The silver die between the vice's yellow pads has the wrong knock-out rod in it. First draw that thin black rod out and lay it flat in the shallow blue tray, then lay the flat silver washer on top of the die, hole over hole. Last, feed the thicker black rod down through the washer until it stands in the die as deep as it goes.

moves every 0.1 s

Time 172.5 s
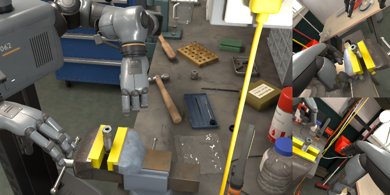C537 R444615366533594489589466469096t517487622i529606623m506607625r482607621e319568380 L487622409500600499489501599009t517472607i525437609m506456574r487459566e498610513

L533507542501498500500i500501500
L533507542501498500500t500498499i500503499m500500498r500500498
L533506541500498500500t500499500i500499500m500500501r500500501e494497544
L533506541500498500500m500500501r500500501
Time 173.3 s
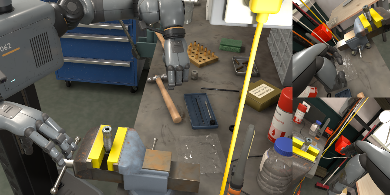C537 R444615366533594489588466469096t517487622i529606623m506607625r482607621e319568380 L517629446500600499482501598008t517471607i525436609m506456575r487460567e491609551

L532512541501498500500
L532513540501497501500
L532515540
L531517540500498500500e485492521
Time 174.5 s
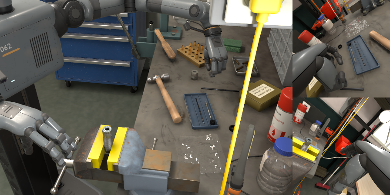C537 R444615366533594489588466469096t517487622i529606623m506607625r482607621e319569380 L558654499500600499473501596008t517471607i525436609m506456575r487460567e478609569

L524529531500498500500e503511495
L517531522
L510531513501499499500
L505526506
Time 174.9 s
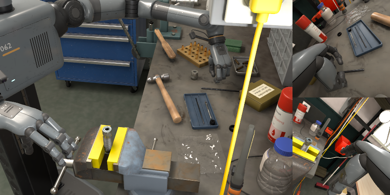C537 R444615366533594489588466469096t517487622i529606623m506607625r482607621e319568380 L564667508500600500471500596008t517471607i525436609m506456575r487460567e479614567

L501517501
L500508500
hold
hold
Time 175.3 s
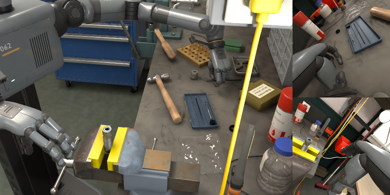C537 R444615366533594489588466469096t517487622i529606623m506607625r482607621e319568380 L565671508500600500471500596008t517471607i525436609m506456575r487460567e479617566

hold
hold
hold
L504500506500498500500
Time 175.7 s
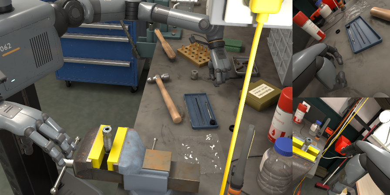C537 R444615366533594489588466469096t517487622i529606623m506607625r482607621e319568380 L565671508500600500471500596008t517471607i525436609m506456575r487460567e479617566

L509500514500495500500
L513500521500493500500
L515500525500493500500
L516500524500493500500
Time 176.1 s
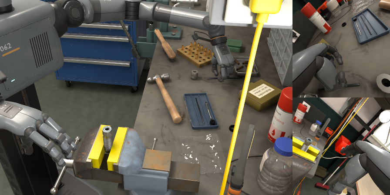C537 R444615366533594489588466469096t517487622i529606623m506607625r482607621e319568380 L571671518500600500461500592008t517471607i525436609m506456575r487460567e479617566

L514500522500493500500
L510500517500495500500
L507500512500496500500
L504500506
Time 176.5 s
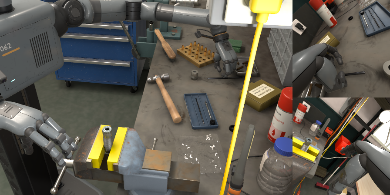C537 R444615366533594489588466469096t517487622i529606623m506607625r482607621e319568380 L575671524500600499454500589008t517471607i525436609m506456575r487460567e480617565

hold
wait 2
L500501501
L499503502
L499504502
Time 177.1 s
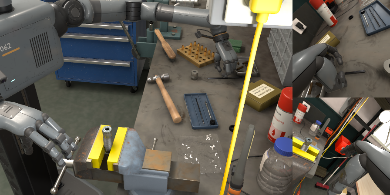C537 R444615366533594489588466469096t517487622i529606623m506607625r482607621e319568380 L575671525500600500454500589008t517471607i525436609m506456575r487460567e480617565

L499504501500501500500
L499505501
L499505501
L499505501
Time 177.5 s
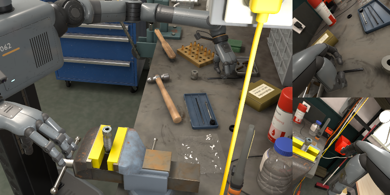C537 R444615366533594489588466469096t517487622i529606623m506607625r482607621e319568380 L575673525500600500455500589008t517471607i525436609m506456575r487460567e480618565

L500505500
L500505500
L500505500
L500505501
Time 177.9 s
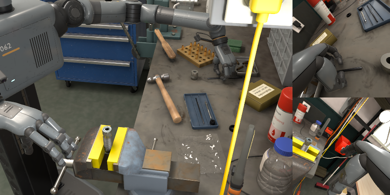C537 R444615366533594489588466469096t517487622i529606623m506607625r482607621e319568380 L575676525500600500455500589008t517471607i525436609m506456575r487460567e480619565

L500505500
L500505500
L500505500
L500505500
